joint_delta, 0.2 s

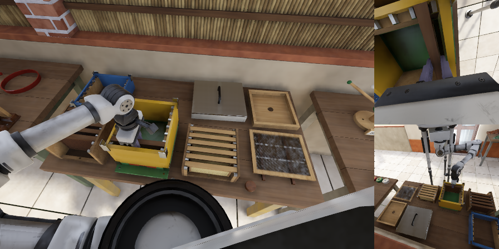R joints -79 99 97 133 88 79 58, 581 78 170, 0 0 -100, -92 38 0, 20. Torso joints 668. Base. Head -15 54. Camera 240 -18 709, 56 -15 -81, -26 -97 0

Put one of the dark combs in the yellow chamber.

R499497505500507496499480 B500500500
